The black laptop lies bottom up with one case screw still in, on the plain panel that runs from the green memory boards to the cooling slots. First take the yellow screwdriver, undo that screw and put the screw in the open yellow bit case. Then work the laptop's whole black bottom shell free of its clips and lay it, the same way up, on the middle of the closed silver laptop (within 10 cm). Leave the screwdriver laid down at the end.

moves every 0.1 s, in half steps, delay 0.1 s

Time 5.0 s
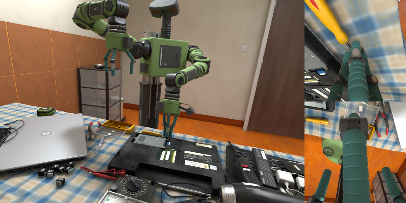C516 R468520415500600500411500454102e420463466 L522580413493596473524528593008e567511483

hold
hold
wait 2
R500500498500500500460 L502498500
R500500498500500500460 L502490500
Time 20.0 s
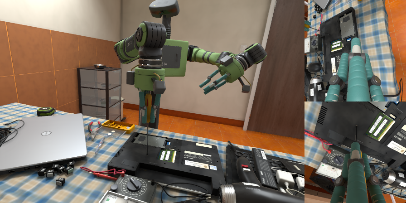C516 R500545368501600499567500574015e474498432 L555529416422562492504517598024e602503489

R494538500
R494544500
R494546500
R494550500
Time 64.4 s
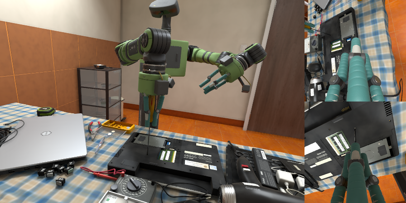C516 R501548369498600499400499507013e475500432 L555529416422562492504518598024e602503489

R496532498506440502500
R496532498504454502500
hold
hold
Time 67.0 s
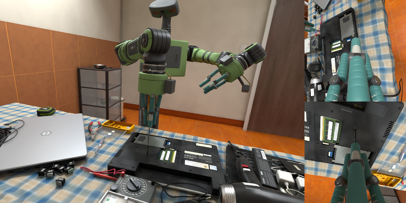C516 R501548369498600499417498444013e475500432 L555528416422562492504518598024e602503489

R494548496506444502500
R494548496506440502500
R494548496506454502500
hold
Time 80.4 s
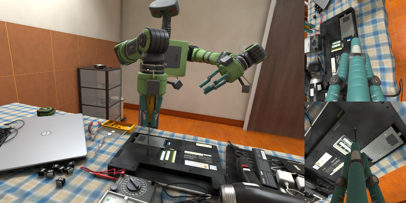C516 R501548369500600499407500536013e474500432 L555529416422562492504518598024e602503489

R498526498504348502500
R498526500502348502500
R496526498502348500500
R496526498502348500500
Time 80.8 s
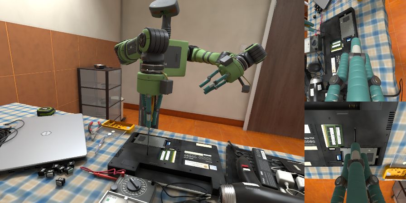C516 R501548369499600500414499450013e474500432 L555529416422562492504518598024e602503489

R496526496504350500500e496500502
R496526498502350500500e492500498
R496526498502350500500
R498526496504348500500
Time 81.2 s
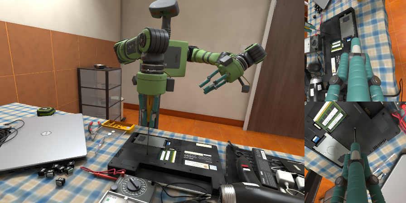C516 R501548369499600500466499406013e474499432 L555529416422562492504518598024e602504489

R498526496504348500500
R498526496504348500500
R498526498502348500500
R496526498502348498500
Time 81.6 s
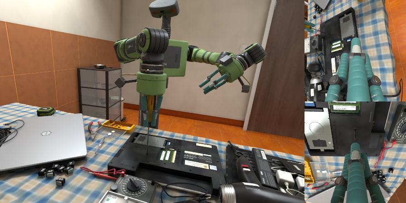C516 R501548369499600500544500410013e474498432 L555529416422562492504518598024e602503489

R496526498502348498500
R498526498504350500500
R498526496504356500500
R500526498504394502500
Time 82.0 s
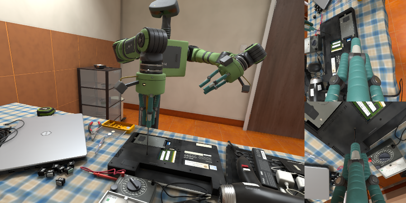C516 R500548369500600499595500469013e473499432 L555529416422562492504518598024e602503489

R498526498504436500500
hold
hold
hold
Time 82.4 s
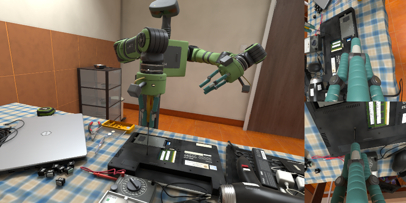C516 R501548368500600499599500514013e473498432 L555529416422562492504518598024e602503489

hold
R498518498
R500508498
R502500498
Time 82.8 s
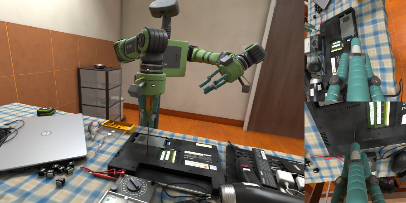C516 R500548368500600500599500515013e473498432 L555529416422562492504518598024e602503489

R504494500502508502500
R504492498502544502500
R504492500500588502500e502488502
R500492500500626500500
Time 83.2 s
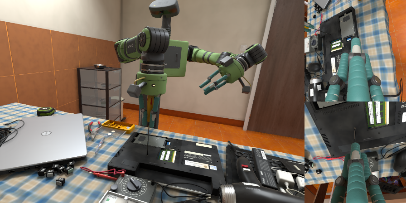C516 R501548368499600501600501506013e474498432 L555529415422562492504517598024e602503489

R502498502498644502500
R498500502500650500500
R502502500500652502500
R498500502500652500500
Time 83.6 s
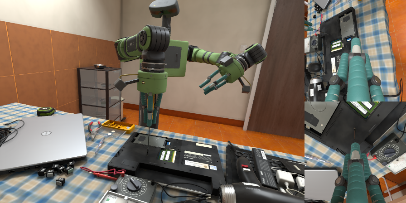C516 R501547368499600501577501437013e474497432 L555529415422562492504517598024e602503489

R502500500500652502500
R500500500500652502500
R500500500500652502500
R502500500500652502500
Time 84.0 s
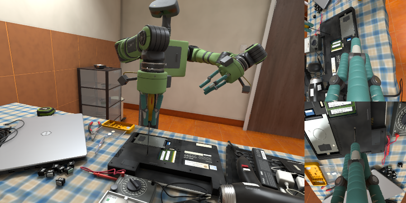C516 R501547368499600501507501400013e475497432 L555529415422562492504517598024e602503489

R502500502498652502500
R504500500498652502500e498502502
R502502500498652502500
R500500498500652500500
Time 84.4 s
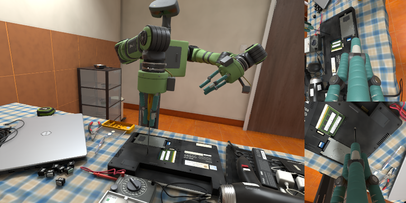C516 R501547368499600501433500426013e475498432 L555529415422562492504517598024e602503489

R500500498500652500500
R498500500500652500500
R500502498500652502500
R498500498500652502500
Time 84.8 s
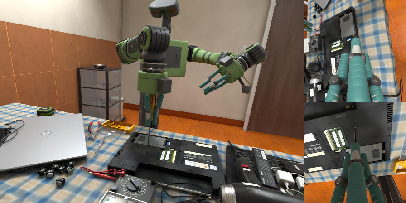C516 R501547368500600501400500498013e476498432 L555529415422562492504517598024e602503489

R500500498500652502500e502498502
R500500500498652502500
R500500500498652502500
R500500500500652502500
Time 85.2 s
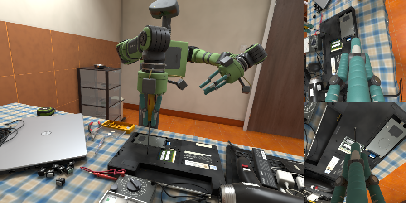C516 R501547368499600501429499571013e476499432 L555529415422562492504517598024e602504489

R496500500500652500500
R500500500500652502500
R498500500500652502500
R498500500500652502500
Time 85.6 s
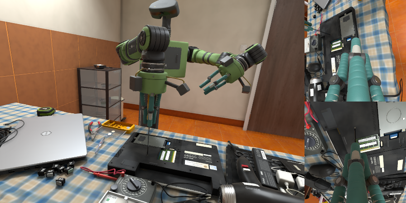C516 R501547368499600501502499600013e476499432 L555529415422562492504517598024e602504489

R498500500500644502500
R502500502498608502500
R502500502
hold
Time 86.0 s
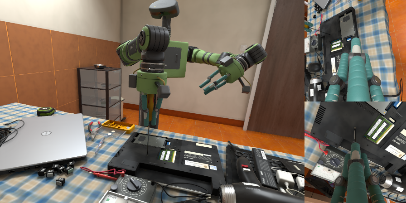C516 R501547368499600501567500574013e477500432 L555529415422562492504517598024e602504489

R498500500500508500500
hold
R500500500
hold
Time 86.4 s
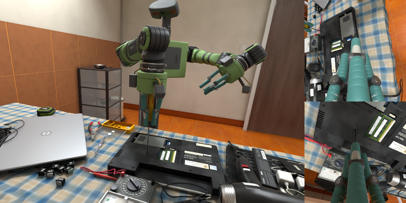C516 R501547368499600501572500569013e477501432 L555529415422562492504517598024e602504489

hold
R500502500
R500506500
R498514500
R498520502500492500500
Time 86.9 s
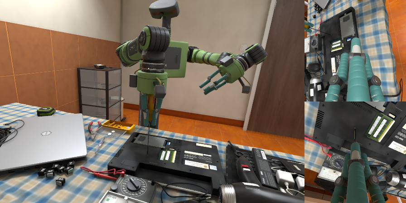C516 R501547368499600501572500569013e477501432 L555529415422562492504517598024e602504489

R496516500500456498500
R498514500500412498500
R498514498502374498500
R500514498502354500500
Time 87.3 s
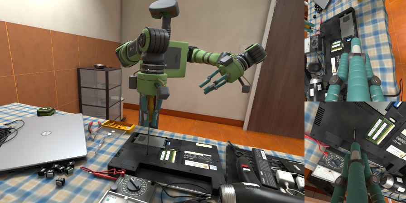C516 R501548368500600500560500580013e476502432 L555529416422562492504517598024e602504489

R500514498502348500500
R500514498502346500500
R500514498502346500500
R498514498502346498500
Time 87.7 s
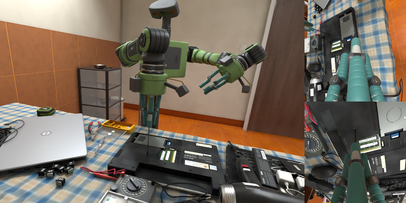C516 R501548368499600500486500599013e476501432 L555529416422562492504517598024e602504489

R500514498502346498500
R500514498502346498500e492496502
R500514498502346498500
R500514498502346498500
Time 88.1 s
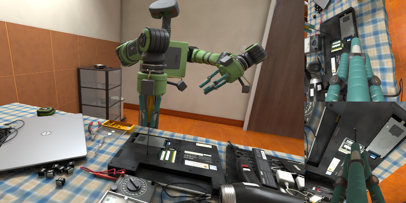C516 R501548368499600500418499558013e476501432 L555529416422562492504517598024e602504489

R500514498502346498500
R500514500502344498500
R500514500502344498500
R500514500502344498500
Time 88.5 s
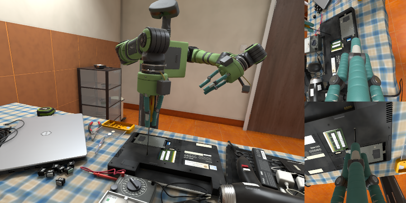C516 R501548368499600500405499470013e475500432 L555529416422562492504517598024e602504489

R500514500502346498500
R500514500502346498500
R498514500502346498500
R498514500502346498500
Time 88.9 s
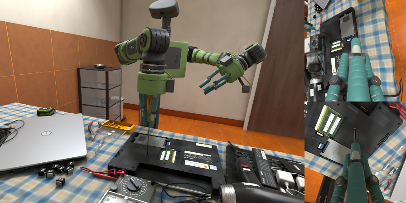C516 R501548369499600500447499415013e475500432 L555529416422562492504517598024e602504489

R498514500502346498500e492498498
R498514500502344498500
R500514498504344500500
R500514498504344500500
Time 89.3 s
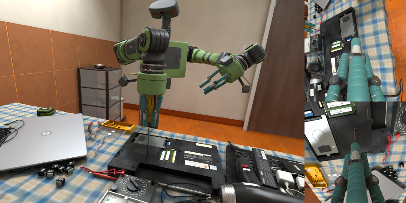C516 R501548369499600500526500403013e473499432 L555529416422562492504517598024e602504489

R500514500502346500500
R498514500502346498500
R496514500502346498500
R498514496504352498500
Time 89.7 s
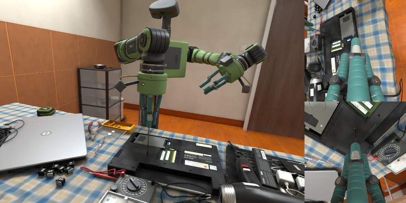C516 R501548369499600500588501453013e473499432 L555529416422562492504517598024e602504489

R498514498502390500500
hold
hold
R498514498502492500500
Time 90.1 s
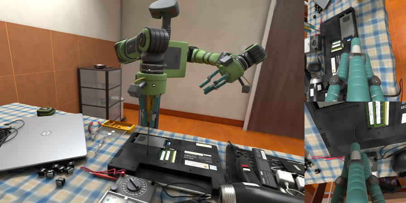C516 R501548368499600500599501516013e474499432 L555529416422562492504517598024e602504489

hold
hold
hold
hold
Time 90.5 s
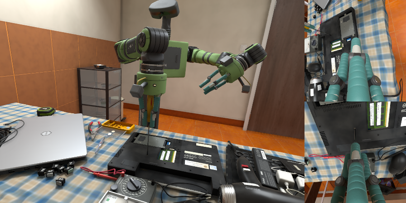C516 R501548368500600500598500519013e474499432 L555529416422562492504517598024e602504489

R500504498
R500496498502506500500
R500494498502544500500
R500494500500590500500e496492498
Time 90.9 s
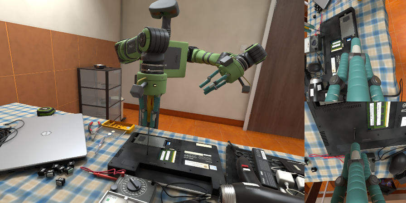C516 R501548368499600501598500518013e475498432 L555529415422562492504517598024e602504489

R502494500500628502500
R502496504498644502500
R502498502500650502500
R502502500500652502500
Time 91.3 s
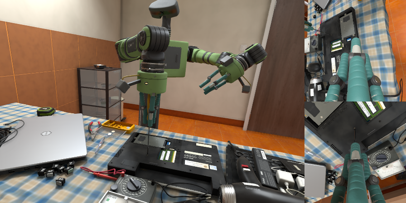C516 R501547368499600501585501448013e475498432 L555529415422562492504517598024e602504489

R498502500500654500500
R500500500500654500500
R502500502498654502500
R502500500500652502500
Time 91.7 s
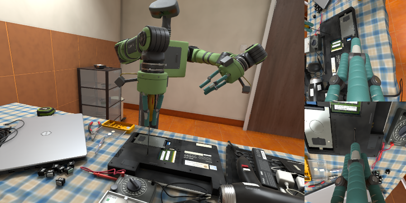C516 R501547368500600501530501405013e475498432 L555529415422562492504517598024e602504489

R502502502500652502500e498498498
R502500500500652502500
R500500498500654502500
R500498498500654500500
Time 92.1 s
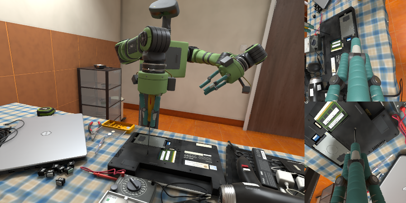C516 R501547368499600501452500412013e475499432 L555529415422562492504517598024e602504489

R500498500498654500500
R502500500498654502500
R498500498500654502500
R500500500500654502500
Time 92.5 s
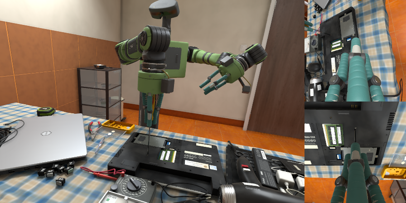C516 R501547368499600500403499476013e475499432 L555529415422562492504517598024e602504489

R500500500500654502500
R500500502498652502500
R500502500498652502500
R498500500498652500500e496500498
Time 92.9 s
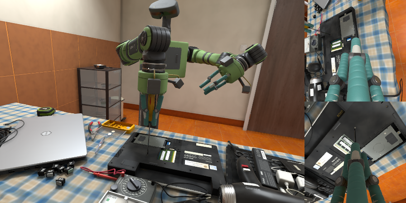C516 R502547368499600501416499554013e477500432 L555529415422562492504517598024e602504489

R498500498500654500500 Le500500500
R498500498500654500500e502494498
R500502500500654502500
R500500498500654502500
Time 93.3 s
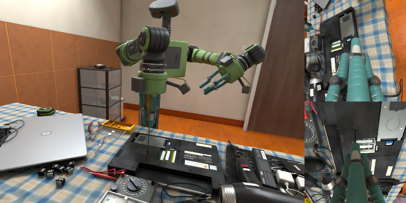C516 R501547368500600501482499598013e477500432 L555530415422562492504517598024e602504489

R498498500500654502500
R500500500500646502500
R500500500500608502500
hold
